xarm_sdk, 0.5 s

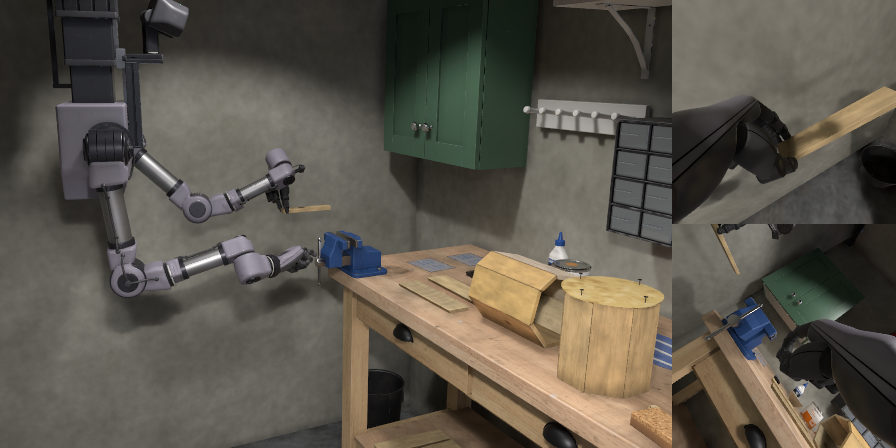R 582 -153 951, 77 16 -61, 46 53 71, 0, tips 33 78 94, 26 110 121, 5 41 64, -11 38 59, -27 36 54. L 600 332 1045, 20 2 -98, 11 -99 0, 24, tips 15 -28 124, 22 -67 125, 5 -66 125, -12 -43 56, -28 -40 51. Base. Camera 167 -1998 1531, 25 94 -22, 97 -26 1
right.set_servo_cartesian([582.5, -153.5, 951.4, 130.7, 19.9, 117.9])
right.set_gripper_position(0)
right.move_thumb(32.5, 77.7, 94.4)
right.move_index(26.4, 109.8, 120.9)
right.move_middle(5.0, 40.5, 63.9)
right.move_ring(-11.2, 37.7, 58.9)
right.move_little(-26.8, 36.1, 54.5)
left.set_servo_cartesian([600.0, 332.3, 1045.3, -180.0, -11.9, 6.2])
left.set_gripper_position(212)
left.move_thumb(15.3, -27.6, 124.0)
left.move_index(22.3, -66.9, 125.0)
left.move_middle(5.0, -66.3, 125.0)
left.move_ring(-11.8, -42.9, 55.6)
left.move_little(-27.8, -40.3, 50.6)
base.move(0.0, 0.0, 0.0)

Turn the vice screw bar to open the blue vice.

right.set_servo_cartesian([583.1, -154.7, 952.0, 130.7, 19.9, 118.0])
right.move_thumb(33.1, 78.0, 94.8)
right.move_index(26.3, 109.7, 120.9)
right.move_middle(5.0, 40.5, 63.8)
right.move_ring(-10.8, 37.8, 58.8)
right.move_little(-26.8, 36.2, 54.4)
left.set_servo_cartesian([600.7, 331.7, 1045.1, -179.5, -12.1, 6.1])
left.set_gripper_position(76)
left.move_thumb(18.3, -55.0, 113.9)
left.move_index(21.3, -52.8, 120.8)
left.move_middle(5.0, -50.3, 118.8)
left.move_ring(-11.6, -42.0, 56.2)
left.move_little(-27.5, -40.2, 50.7)
base.move(-33.4, 35.0, 2.3)
